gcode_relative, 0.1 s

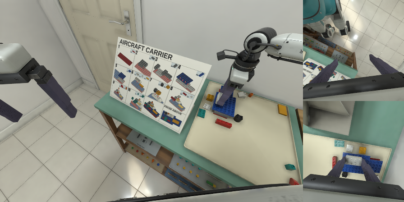R 488 -369 77, 0 -1 -100, 83 -56 1, 62. L 340 250 244, 0 0 -100, 0 100 0, 128. Base. Camera 146 -7 498, 64 -6 -77, -9 -100 0

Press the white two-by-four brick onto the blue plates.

T1 G91 G1 X0.5 Y0.4 Z-2.7 A0.2 B0.0 C0.0 S51.8
